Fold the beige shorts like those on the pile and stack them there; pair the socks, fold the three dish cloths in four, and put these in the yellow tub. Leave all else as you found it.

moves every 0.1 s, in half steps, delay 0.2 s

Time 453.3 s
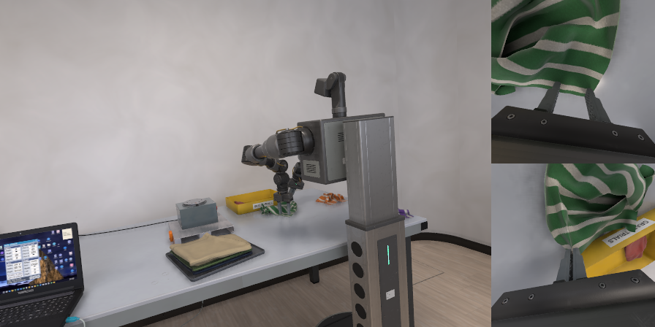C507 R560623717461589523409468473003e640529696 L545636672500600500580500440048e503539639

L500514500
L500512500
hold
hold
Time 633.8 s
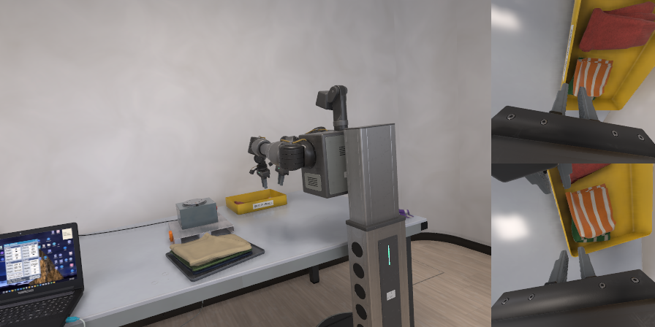C507 R548601729481597513467482592020e608526679 L521602719506597522467481593020e514527644

hold
R501500498
hold
hold
R495508506502500501480 L497506505502500501480
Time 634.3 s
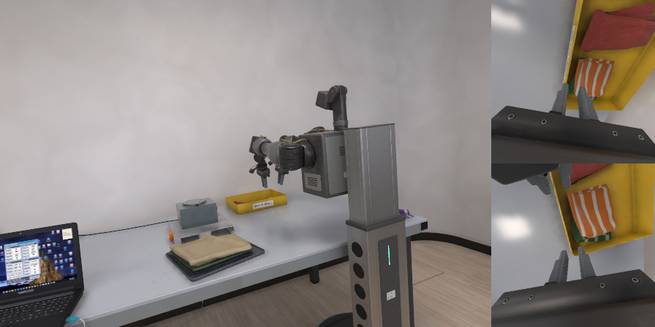C507 R548601729481598512467483593020e607525679 L521601719506598521467482593020e515527644

R490516513505500503500 L496514514504498502500
R483528518507498503500 L493526521508498502500
R482532525511498505500 L492532527512498503500
R481536526510498507500 L491536529514500504500
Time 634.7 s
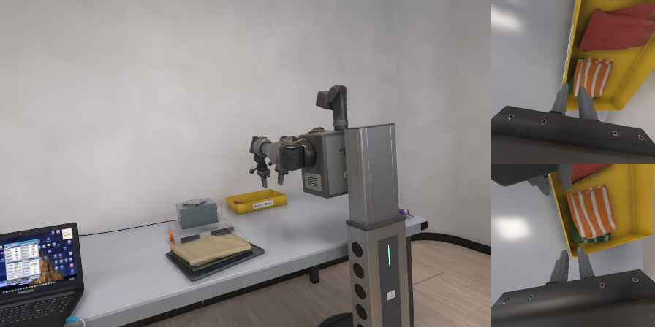C507 R547603730480597513467480592003e606528678 L521603721505597522466481592013e516529644

R481536526512500508500 L489536528514500504500
R486538526513498506500 L489536528513498501500
R486538526513498506500 L490540526512498503500
R487538527513498506500 L492540527514498504500
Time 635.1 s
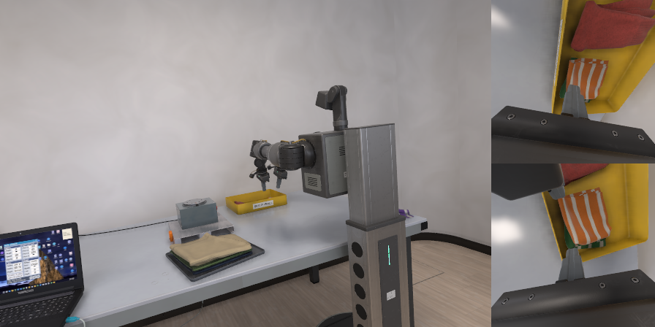C507 R543609734477595519467474591000e604534677 L519609726503596529467473590000e516533644

R488538530513498506500 L492542527514498504500
R491538529513498506500 L491540524514496504500
R492538523511496505500 L493542519511496505500
R496540514508498502500 L496544509509498504500
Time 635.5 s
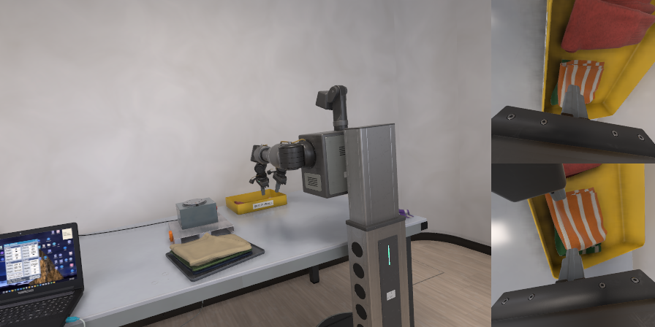C507 R541617740473592527466465587000e602542676 L517617731500593537466465587000e516540645

R497542501 L501544503
R501544489500502500500e502526496 L503544493498502499500
R505542485496502498500e505516503 L504538486495502497500
R507534485496502500500 L507532485495502497500
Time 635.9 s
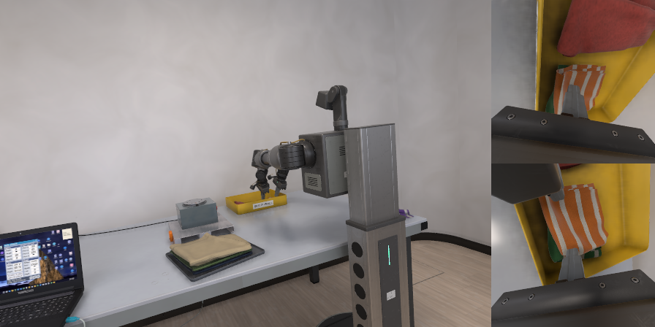C507 R540625743471591531466460585000e600550673 L517626733498590543466459585000e516547644

R506524487496502498500 L505520489496502498500
R503512493 L502510492
R501506494498500499500
hold
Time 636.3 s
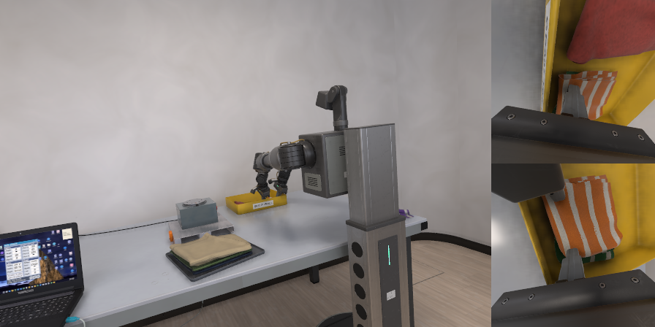C507 R541633740472592529467462586000e601553673 L517633731500592539466463586000e518551644

hold
hold
R500500500
hold
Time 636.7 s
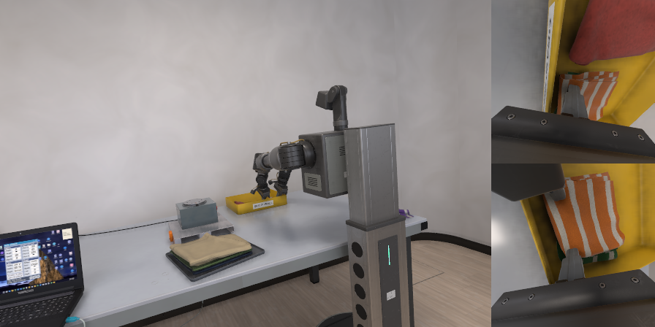C507 R541633740472592529467463587000e602553673 L517633730500592539466463587000e518551644

hold
R500502500 L502502501
L502504501
hold
L499502502
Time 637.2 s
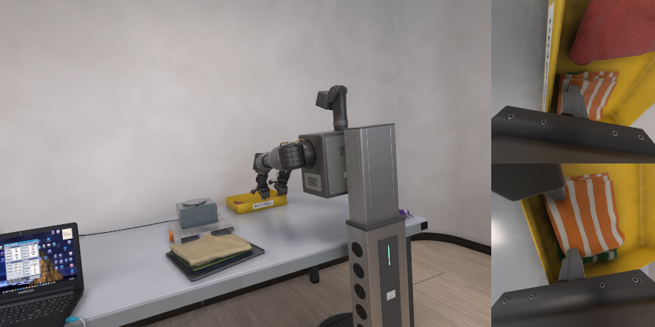C507 R541633740472592529467463587000e602553673 L517633731500592539466463587000e518551644

L499502502
L499504502
R499502502
hold
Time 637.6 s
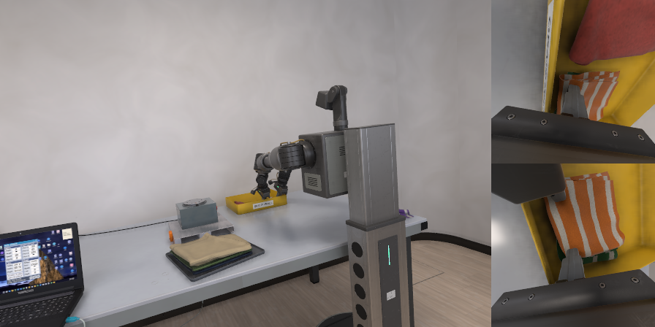C507 R541633740472592529467463587000e601553673 L518634731500592539466463587000e519551644

L500500500
hold
hold
R504488495500502500500 L503484495
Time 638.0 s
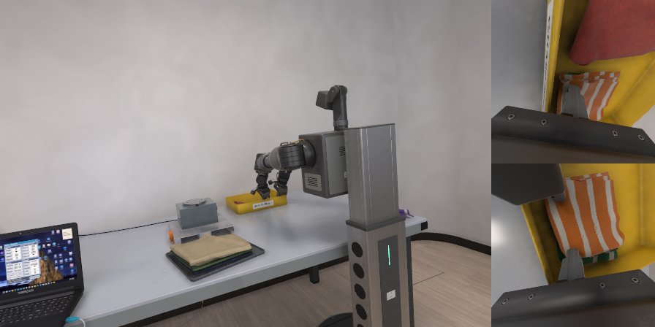C507 R541633740472592529467463587000e601554672 L518634731500592539466463587000e519552644

R506468487502502501500 L503464488502500501500
R507440481 L505440480
R509424476498500499500 L509426476498502499500
R513420473493500497500 L512418475493502497500
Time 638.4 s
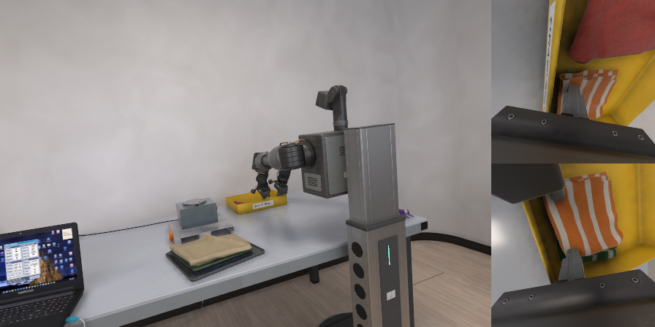C507 R541631739472592529468462587000e604549676 L518631730499592540466462586000e514549643

R515422472489500495500 L511418472488500497500
R523430464485502493500 L511428463484502497500
R532438455482504492500 L512436450482502496500
R540448443481506489500 L513446438479504497500
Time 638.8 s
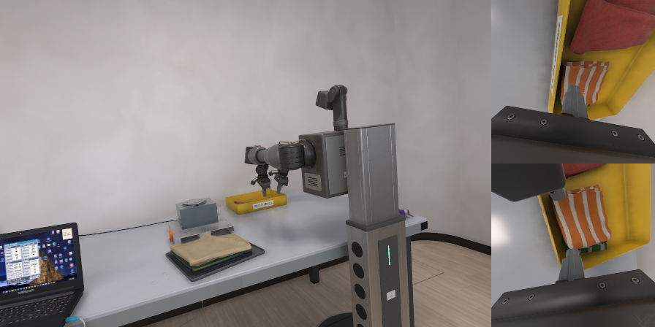C507 R544615734473593527467465588000e612535683 L520616725501593537467465588000e507538641

R546456433481506489500 L514454427478504496500e480448486
R550474431484508488500e539462516 L518474429479504497500e484450486
R555490433485510489500e541472517 L519490431482504501500e486456487
R557502434487510490500e541480517 L527502437486504502500e494470493
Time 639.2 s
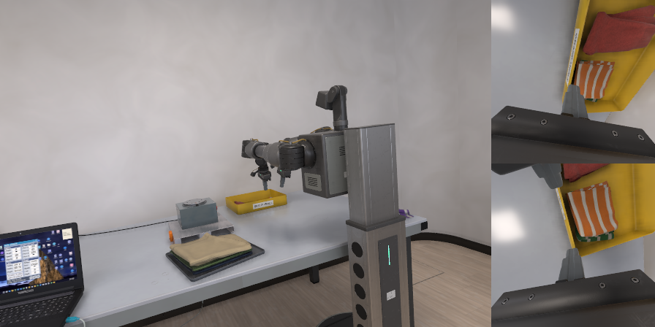C507 R551604723480597517468477592000e619525686 L522604714503597525468477592000e503528639

R560504433489510490500e543478516 L534502441486504502500e500472496
R561506431489512490500e539474511 L542504442486506502500e505478498
R562508428490512489500e536470508 L548504445488506503500e512474499
R562508428490512489500e532480506 L548506445488506503500e516478503
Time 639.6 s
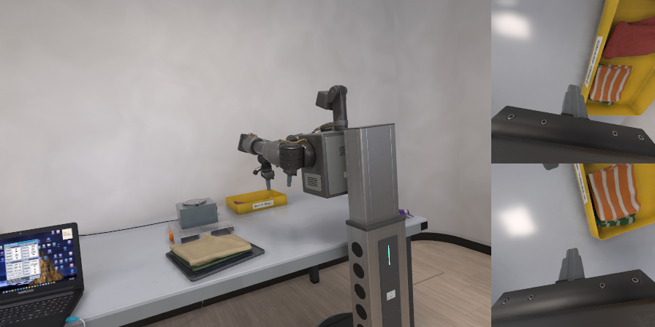C507 R561603710487599510473486595000e628519690 L527603701503599515471487595000e500521637

R559508426490512489500e528488506 L547506447488504503500e515484505
R552510425489512490500e519482502 L542508447488504501500e512492503
R544510424489512490500e510482498 L536506446490506502500e510486502
R535510419491514491500e504492500 L529506443491506500500e504478495
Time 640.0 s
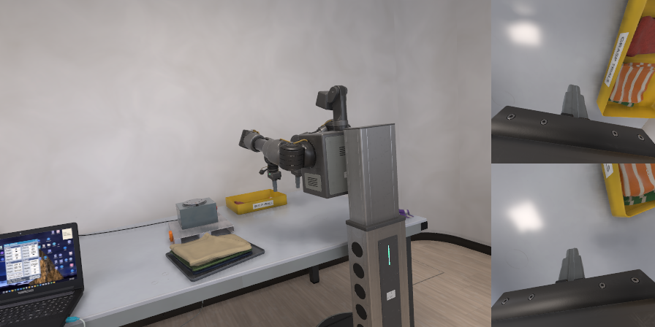C507 R573604696494600506480493598000e635515692 L537604690501600506475494597000e503517637

R525508417494518495500e502500501 L522504444494506499500
R521510417496520500500 L517506444496506498500
R519508421499522502500 L516508446499508497500
R519508421498522504500 L516510446500508496500
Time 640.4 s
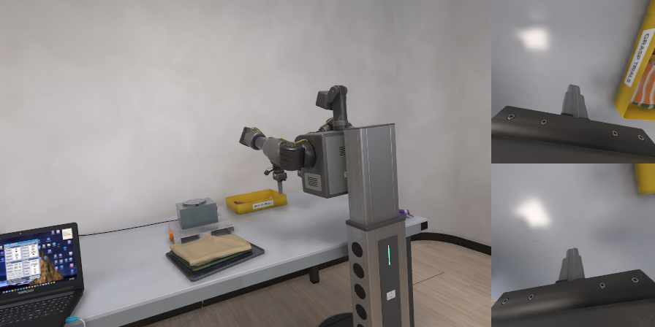C507 R581605680499600501490499599000e637513692 L543606679500600501478499598000e504513637

R517510420498522504500 L516510446500508496500
R517512415498524504500 L516510446500508496500
R516512417501524503500 L516510446500508496500
R517510415500522504500 L515510445500508496500
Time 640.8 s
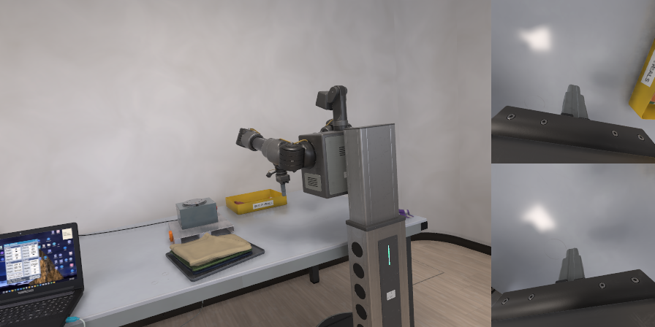C507 R585607664496600501505499600000e636515692 L546607668503600501484500599000e499515634

R518510418498522504500e454500481 L514510447500508496500
R516510432499518502500e454502481 L510510459500508496500
R510506454499514502500e466502484 L507506470
R505504476 L503504484
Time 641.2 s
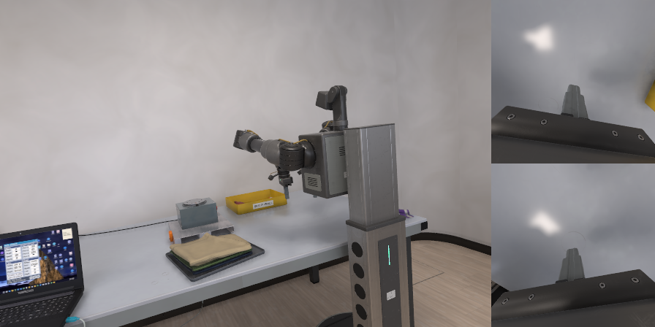C507 R588609648494600502521500598000e628517689 L549609657506600501489500599000e495517632

hold
hold
R500500500
hold
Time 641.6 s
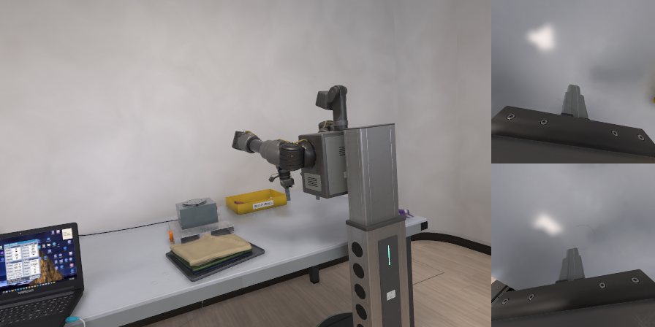C507 R590610641493600502527500596000e623517687 L550610653507600501491500600000e494517632

B499500498
B497500491
B495500480
L504498500 B492500468
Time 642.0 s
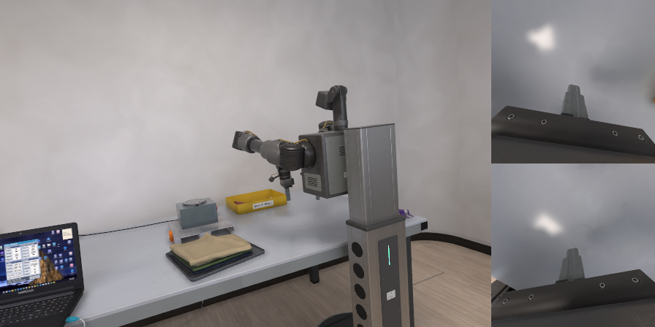C507 R590610641493600502527500596000e623517687 L550610653507600501491500600000e494517632

B489500458
B486501448
R503498499 L503500499500502500500 B484501440
B482501434
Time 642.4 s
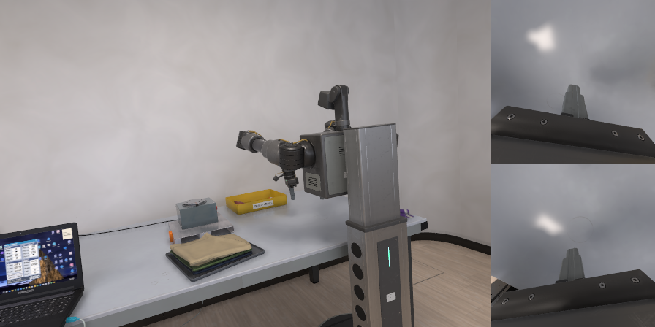C507 R597610640493600502534500594000e634517683 L559610655507600500499500600000e501517638

R503500499 B480501427
B478502421
B478502418
L501498498 B477502416
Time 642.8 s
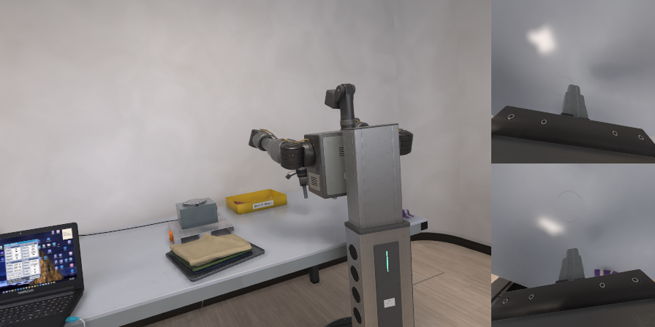C507 R614610634494600503551500586000e658517669 L579611656507600499519500598000e519517650

B477502416
B477502416
B477502419
B478502424
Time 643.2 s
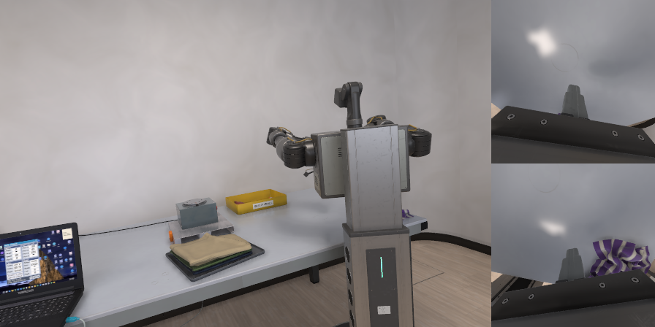C507 R634610622495600505570500571000e685517646 L605610652506600497541500591000e545517661

B480502428
B482501433
B484501443
B486501450
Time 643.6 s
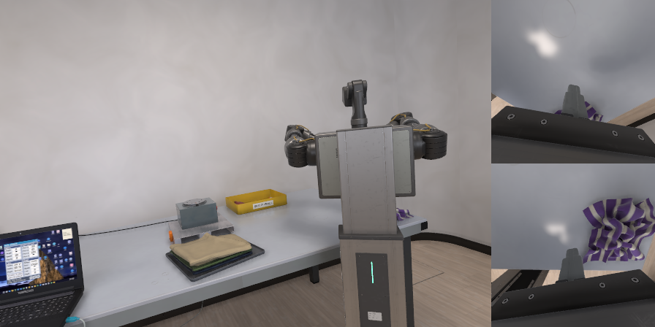C507 R649610607496600506584500554000e704517619 L628610642505600496561500579000e571517664

B489501459
L497500501 B491501469
R499500502 B494501481
B497500490
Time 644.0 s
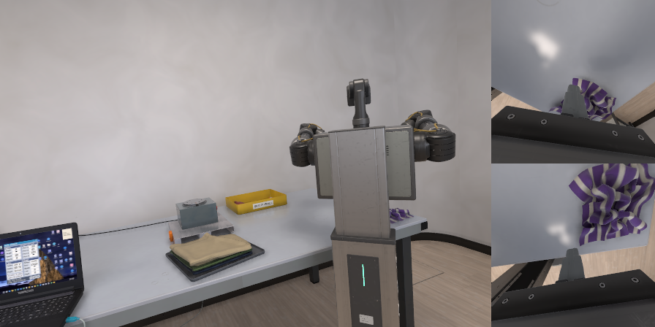C507 R657610595497600507591500540000e714517598 L641610633505600495572500569000e589517664

R497500503 L497500503500498500500
hold
hold
hold
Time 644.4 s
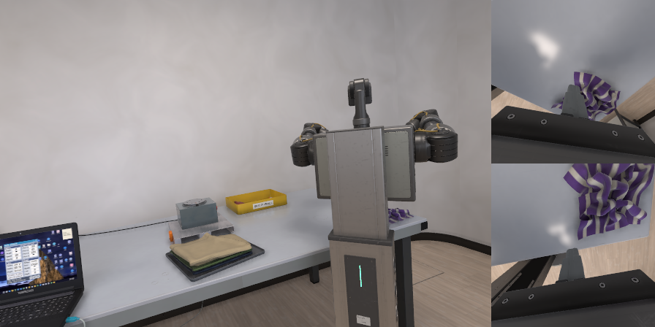C507 R658610592497600507593500537000e715517593 L644610630504600495574500567000e593517663

R516504508498500499540 L515502505502502501540
R533508520496500498540 L533508515504504502540
R550518530495502497540 L547518522505506504540
R556526531495502497538 L553528523505506504536
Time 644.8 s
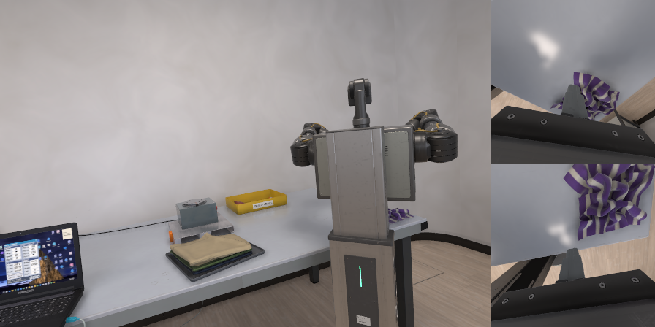C507 R659610593498600506593500537000e716517593 L645610631504600495574500567000e593517663

R545534526495502497500 L543536518506506505500
R530540516495502497500 L527540513507506503500
R512550508495502497500 L512548508
R503554503 L503554503
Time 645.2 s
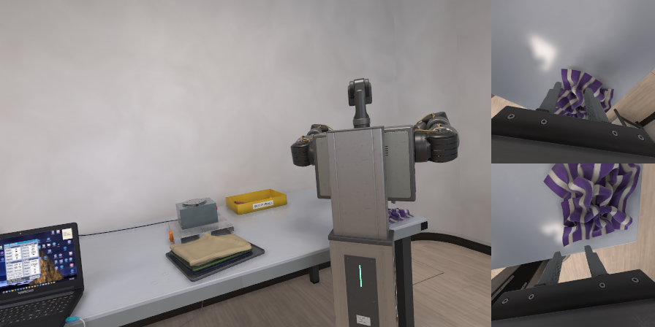C507 R670617599499600502593500536046e725524589 L655617635500600499577500563045e605522659

R497550501500500500500 L499550502500500500500
R500538500 L500538500
R501520498 L501520498
L501506498
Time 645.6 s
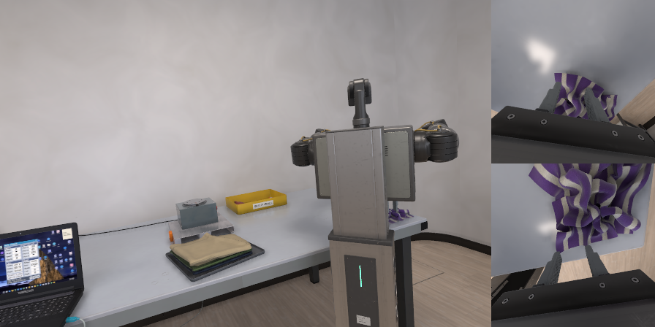C507 R671626600500600500594500535046e724531590 L656626636500600500578500562045e607528658

R498500499
hold
hold
R498506499 L500506500
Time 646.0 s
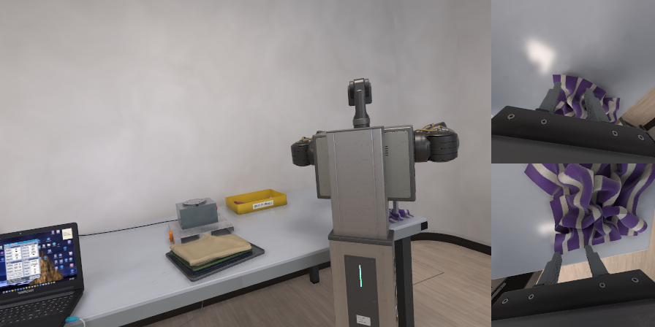C507 R671628600500600500594500535046e724533590 L656628636500600500578500562045e607530658

R497512497 L499514497
R497522497 L499522497e505508498
R496526498 L501526498
R498530499e491518505 L500528500
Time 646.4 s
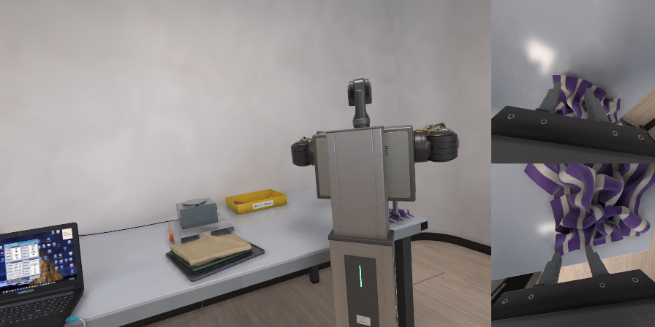C507 R670630599500600500594500535046e724534590 L656630636500600500578500562045e607531658

R498530499 L500530500
R500522500 L498524499
R500516500 L500516500
L500508500
